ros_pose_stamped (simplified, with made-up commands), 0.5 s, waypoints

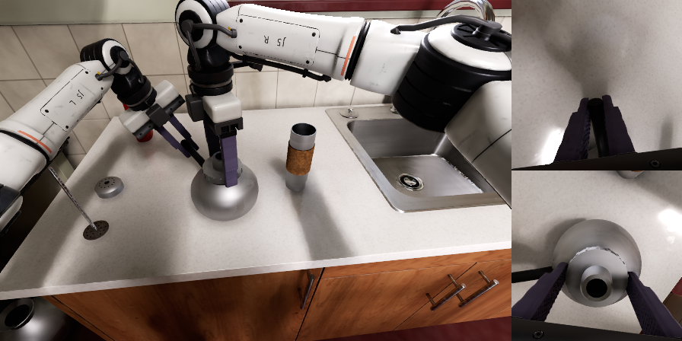R 535 -16 101, 0 0 -100, -96 -28 0, 82. L 679 63 55, 17 -38 -91, 41 -81 42, 18. Base. Camera 153 -15 417, 74 -14 -66, -18 -98 0
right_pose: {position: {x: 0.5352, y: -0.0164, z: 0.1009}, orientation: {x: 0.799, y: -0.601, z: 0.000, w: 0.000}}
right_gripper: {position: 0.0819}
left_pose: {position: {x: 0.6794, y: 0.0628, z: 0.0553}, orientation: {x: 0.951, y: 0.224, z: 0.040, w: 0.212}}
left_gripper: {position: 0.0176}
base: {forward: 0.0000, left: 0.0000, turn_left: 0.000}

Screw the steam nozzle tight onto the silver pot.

right_pose: {position: {x: 0.5351, y: -0.0164, z: 0.1008}, orientation: {x: 0.720, y: -0.694, z: 0.000, w: 0.000}}
right_gripper: {position: 0.0919}
left_pose: {position: {x: 0.6793, y: 0.0629, z: 0.0553}, orientation: {x: 0.951, y: 0.224, z: 0.039, w: 0.212}}
left_gripper: {position: 0.0001}
base: {forward: 0.0000, left: 0.0001, turn_left: 0.000}
